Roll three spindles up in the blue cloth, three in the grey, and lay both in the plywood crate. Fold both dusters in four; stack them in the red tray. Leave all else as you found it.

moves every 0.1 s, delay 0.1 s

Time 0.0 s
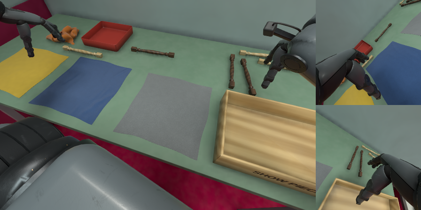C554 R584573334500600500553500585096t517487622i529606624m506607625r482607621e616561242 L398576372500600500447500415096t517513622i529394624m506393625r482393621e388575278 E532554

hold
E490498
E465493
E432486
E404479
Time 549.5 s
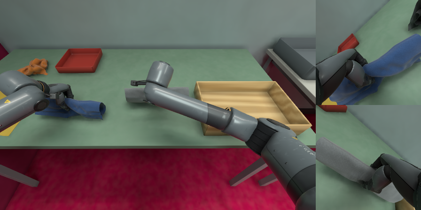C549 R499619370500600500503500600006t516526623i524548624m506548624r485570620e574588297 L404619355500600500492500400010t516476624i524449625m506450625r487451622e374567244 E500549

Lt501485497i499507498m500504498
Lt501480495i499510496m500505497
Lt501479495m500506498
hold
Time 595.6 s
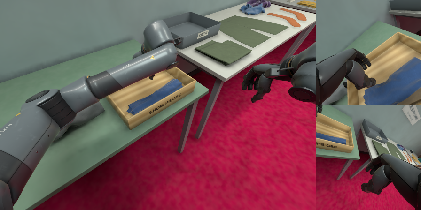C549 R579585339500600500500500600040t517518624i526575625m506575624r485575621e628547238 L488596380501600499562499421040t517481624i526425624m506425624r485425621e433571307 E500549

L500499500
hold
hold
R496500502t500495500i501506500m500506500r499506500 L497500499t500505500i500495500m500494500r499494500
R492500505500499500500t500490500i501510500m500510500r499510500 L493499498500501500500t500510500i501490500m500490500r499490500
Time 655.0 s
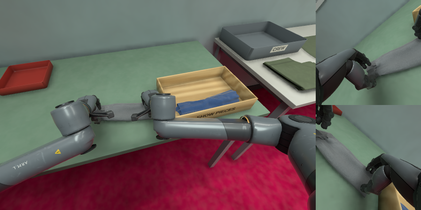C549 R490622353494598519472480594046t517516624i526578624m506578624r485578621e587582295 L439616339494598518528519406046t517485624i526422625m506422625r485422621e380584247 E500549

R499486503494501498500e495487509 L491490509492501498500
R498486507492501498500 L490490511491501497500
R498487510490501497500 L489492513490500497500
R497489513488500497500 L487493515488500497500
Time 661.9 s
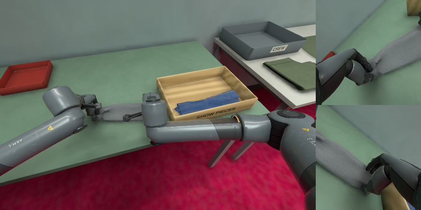C549 R490625353498597522491478597046t517516624i526578624m506578624r485578621e582581298 L433624345500600500514500401008t517468624i524445625m506441625r487444621e380583249 E500549

Lt500494500i499507499m500505500r501506500
R500501500 Lt500494500m500505500r500506500
Lt500493500m500505500r500505500
R500500500 L500500500t500493499m500506500
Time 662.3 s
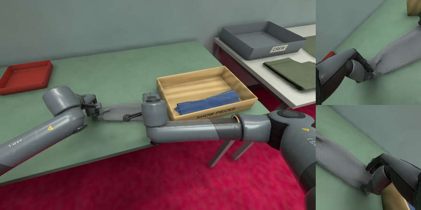C549 R490626353498597522491478597046t517515623i526578624m506578624r485578621e582581298 L433624345500600500514500401000t516463625i524449625m506447625r487451621e380583249 E500549

Lt501494498i500503499m500501499
Lt501490497i499506498m500502498
R500501500 Lt502486496i499508497m500503498
Lt502484495i499510496m500504498
R500500500 Lt502484495
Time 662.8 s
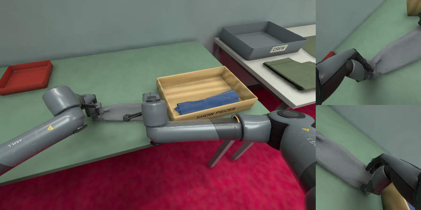C549 R490626353498597522491478597046t517515623i526578624m506578624r485578621e582581298 L433624345500600500514500401000t516462625i524448625m506448625r487453621e380583249 E500549

hold
R500501500i500500501m500500501
L500500500
R500500500
Ri500499500 L500500500
hold
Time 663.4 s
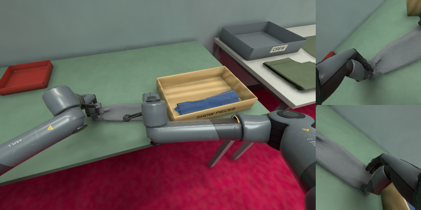C549 R490625353498597522491477597046t517515624i526578625m506578625r485578621e582581298 L433624345500600500514500401000t516461625i524448625m506448625r487453621e380582249 E500549

Rm500500499 L500500499
hold
R500501500
Ri500500499
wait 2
L500500499
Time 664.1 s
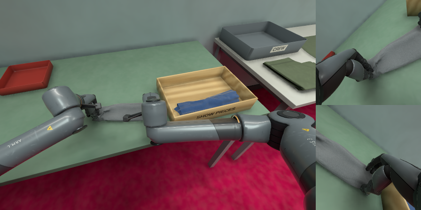C549 R490626353498597522491478597046t517515624i526578624m506578624r485578621e582581298 L433623345500600500514500401000t516461625i524448625m506448625r487453621e380582249 E500549

Rm500500501
Ri500499500
Rt500501500
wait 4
Ri500500501
Rm500499500
hold
hold
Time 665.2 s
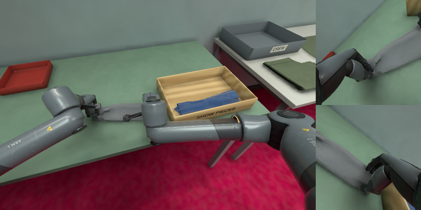C549 R490625353498597522491477597046t517516624i526578625m506578625r485578621e582581298 L433623344500600500514500401000t516461625i524448625m506448625r487453621e380582248 E500549

R500500501499500500500t500505500i499494500m500494500r500495500
R500500501497500500500t500510500i499489500m500489500r501490500
R500501500497500499500t500512500i499486499m500487499r501488500
R500502498t500511500i499485499m500487500r501488500
R501502497t500503499i500495499m500498499r501493500
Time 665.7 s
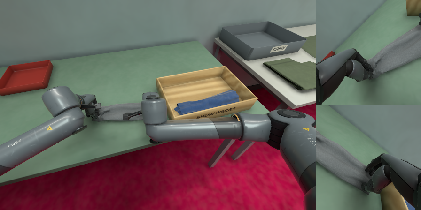C549 R490625353498598520491480598033t517521624i526571626m506570625r485569621e582580299 L433623344500600500514500401000t516461625i524448625m506448625r487453621e380582249 E500549

R501501497t501505499i500495499m500498500r501493500
R501503497t501508498i500494499m500497499r501494500
R501501498t501510498
R501501497i500495499
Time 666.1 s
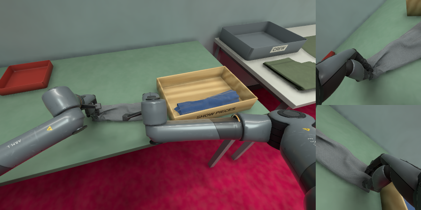C549 R490625352498598520491480598016t517530623i525561624m506563624r486559621e582580298 L434623344500600500514500401000t516461625i524448625m506448625r487453621e380582248 E500549

R500500497499500500500t500506499i500495499m500497500r500498500
R500501497t500503500r500498500
R501500497t500503499i500496499r500498500
R501500497t500503499i500496499m500498499r500497500
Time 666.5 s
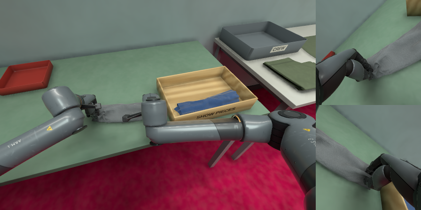C549 R490625350498598519491481598004t518537621i524557624m506559624r487556621e583581298 L434623344500600500514500401000t516461625i524448625m506448625r487453621e380582248 E500549

R500501497m500498499
R500500497
R500500496i500497499
Rm500499500
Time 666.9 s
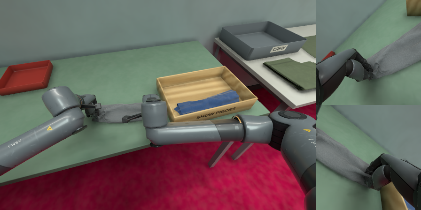C549 R490625349498598519491481598001t518538621i524555623m506557623r487553621e583581298 L433624344500600500514500401000t516461625i524448625m506448625r487453621e380582248 E500549

R501501499
Rt500502500r500499500
Rt500501500
R500500500i500498500
Rt500499500
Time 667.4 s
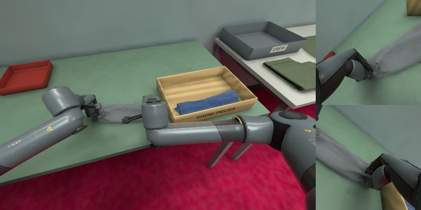C549 R491625348498598519491481598001t518538621i524555623m506557624r487552621e583581298 L434623344500600500514500401000t516461625i524448625m506448625r487453621e380582248 E500549

Rt500498501i500499500
Rt500498501r500499500
Rt500498501m500500501
Rt500498501
Ri500500501
hold
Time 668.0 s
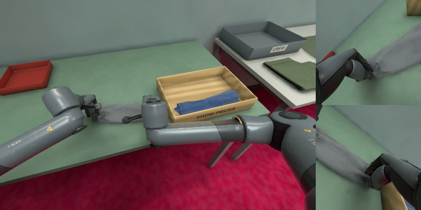C549 R491625348499598519491481598004t517535623i524555624m506556624r487551621e583581298 L434623344500600500514500401000t516461625i524448625m506448625r487453621e380582248 E500549

Rm500499500r500499500
hold
Ri500499500r500499500
Rr500499500
hold
Rm500499500
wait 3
Rr500499500
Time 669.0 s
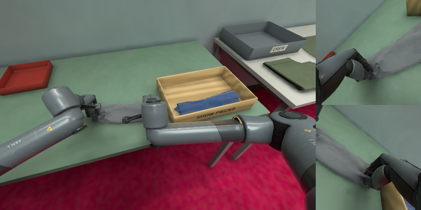C549 R491624348498598519491481598004t517534623i524555625m506555625r487549621e583581298 L434624344500600500514500401000t516461625i524448625m506448625r487453621e380582248 E500549

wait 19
R500501499t500502500i500498499
R500500498t500506498i500496498m500498499
Rt501511497i499494498m500497499
R501499498t501512496i499493497m500497498
hold
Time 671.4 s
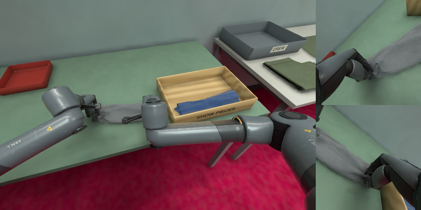C549 R491624348499598519491481598000t517537622i524553624m506553624r487549621e583581298 L434624344500600500514500401000t516461625i524448625m506448625r487453621e380582248 E500549

R500499499m500498499
hold
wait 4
R500499500 L500500499
R500499500499500500500 L500499499
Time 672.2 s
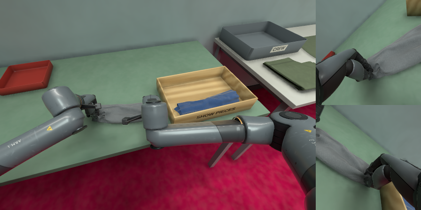C549 R491624347499598519491481598000t517539622i524553624m506553623r487549621e583581297 L433624344500600500514500401000t516461625i524448625m506448625r487453621e380582248 E500549

R501498500498500500500 L500498499
R501497500497500500500 L500497498
R502496500497500500500 L499497497
R502495500497500500500 L499496497500501500500
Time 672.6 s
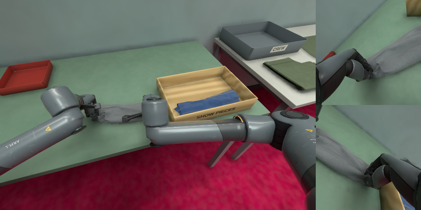C549 R491623347498599516491484598000t517539622i524553624m506553623r487549621e584581298 L433623343500600500514500401000t516461625i524448625m506448625r487453621e379582248 E500549

R501494500497500500500 L499496497
R501495500496499499500 L499496497
R502495500496499499500 L499497497
R502495500496500500500 L500496498
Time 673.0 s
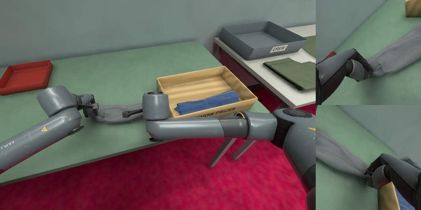C549 R492621347499599510490489599000t517539622i524553624m506553623r487549621e584579298 L433621342500600500513500401000t516461625i524448625m506448625r487453621e379581247 E500549

R502496500497500500500 L500496498500501501500
R501496501498500500500 L500497498
R501497501498500500500 L499498498
hold
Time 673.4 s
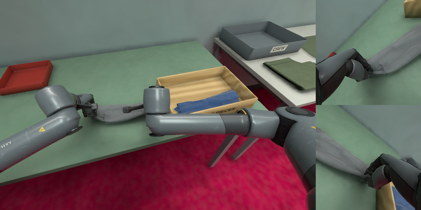C549 R492619347499600506490494599000t517539622i524553624m506553623r487549621e584578299 L433620341500600500512500401000t516461625i524448625m506448625r487453621e378580246 E500549

hold
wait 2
L499499498
L499499496
L499499495
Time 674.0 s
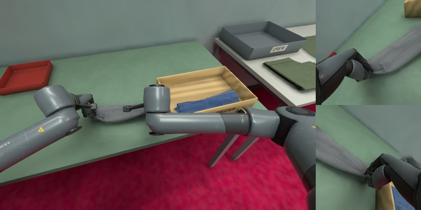C549 R492619347499600506490494599000t517539622i524553624m506553623r487549621e584578299 L432619341500600500512500401000t516461625i524448625m506448625r487453621e378579245 E500549

L498499496
L498499496
L498499496
L498499496
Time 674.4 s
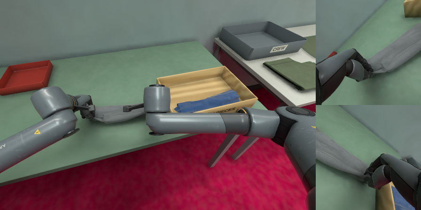C549 R492619347499600506490494599000t517539622i524553624m506553623r487549621e584578299 L432619339500600500512500401000t516461625i524448625m506448625r487453621e377578243 E500549

L498499496
L498499496
L498499496
L499500497
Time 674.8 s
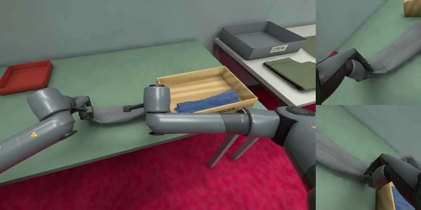C549 R492619347499600506490494599000t517539622i524553624m506553623r487549621e584578299 L431619337500600500512500401000t516461625i524448625m506448625r487453621e377577242 E500549

hold
hold
hold
hold
R500500499498500499500
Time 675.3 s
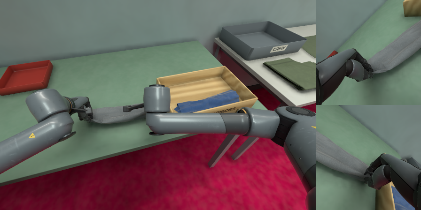C549 R492619347499600506490494599000t517539622i524553624m506553623r487549621e584578299 L430619337500600500512500401000t516461625i524448625m506448625r487453621e376577241 E500549

R500501500497500499500 L501501499498500499500
R500502501495499500500 L501503499496500499500
R500503500493499499500 L501505499494500499500
R500504500491499499500 L501505499492500499500
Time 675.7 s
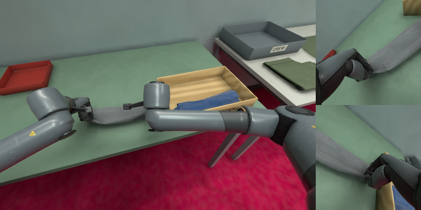C549 R492620347500600499490501599000t517539622i524553624m506553623r487549621e584578299 L431620336501600496512496401000t516461625i524448625m506448625r487453621e376577242 E500549

R500504500490499499500 L501506498491500499500
R500504501489500499500e494495505 L501506498491500499500
R500505500489500498500 L501506498491500499500
R500505500490499498500 L501505498492500499500
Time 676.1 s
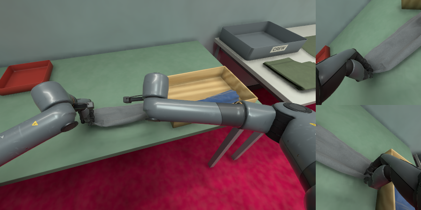C549 R492622346502599484489516598000t517539622i524553624m506552623r487549621e582576300 L431622335502598483512482402000t516461625i524448625m506448625r487453621e377577246 E500549

R500504501492499499500 L502504499494500499500
R500502500495500500500 L501503499495500499500
R500501499497500500500 L501502499
L500500499499501500500
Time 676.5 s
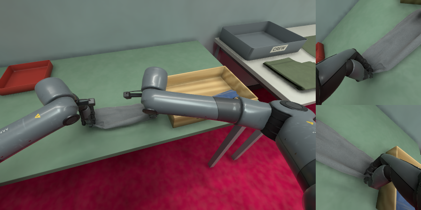C549 R492623346503596473489527596000t517539622i524553624m506552623r487549621e579576302 L432624334504596474512473404000t516461624i524448625m506448625r487453621e378578249 E500549

L500500500
R500500500
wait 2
R501500499501499500500 L500500499501499500500
R501501498503499500500 L500500498503499500500
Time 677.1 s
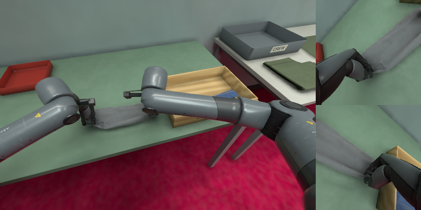C549 R492624346504596473488527595000t517539622i524553624m506552623r487549621e579576302 L432624334503596473511473404000t516461624i524448625m506448625r487453621e378578250 E500549

R501502497506499501500 L501501497506498501500e497497491
R501503496509498502500 L501503496509497502500
R501503495510497502500 L501503495510497502500
R500503495509497501500 L501503495509498502500
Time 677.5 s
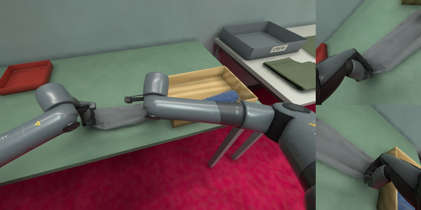C549 R493624345503598481486519597000t517539622i524553624m506552623r487549621e582577300 L432625334503598482515481403000t516461624i524448625m506448625r487453621e377577246 E500549

R500503496507498501500 L501502497507498501500
R500502498505499501500 L501501498505499500500
R501501499
L500500500
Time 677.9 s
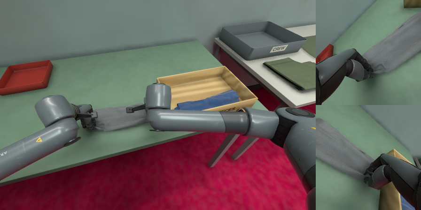C549 R493626344502600492483508598000t517539622i524553624m506552623r487549621e585579298 L432626332502600493517493402000t516461625i524448625m506448625r487453621e377578241 E500549

hold
hold
hold
R500500498i500494498 L501500498r500499500
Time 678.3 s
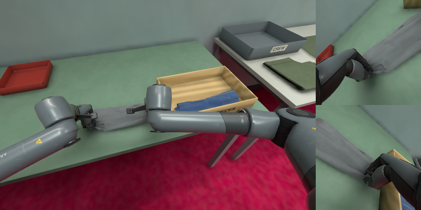C549 R493626344502600493482507598000t517539622i524553624m506552623r487549621e585579298 L432626332502600493517493402000t516461625i524448625m506448625r487453621e377578241 E500549

R501500496t501503499i500500499m500503501r500506501 L501500496t502493497i500503499m500499499r499494501
R501500495t500492501i501510501m500512501r499511501 L501500494t501506499i501488501m500488500r499487501
R501500495t500485502i502517501m500514501r498520500 L501500495t501515499i502483500m500484500r498479500
R501500495t500484502i501516501m500514501 L501500495t501518500i502482500m500486500r499485499
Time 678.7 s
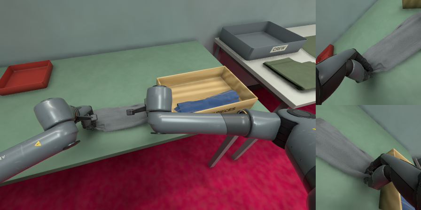C549 R493626342501600493482507598007t517535623i525558624m506560624r487557622e585579298 L433626331502600493517493402004t517463623i524443626m506441624r487444622e377578240 E500549

R501500495r499511499 L501500495t500512500i501489499m500491500
R501500495t500496500 L501500495r500495500
R501500495r500502500 L501499495t500501500i500499499
R501500495 L501499495
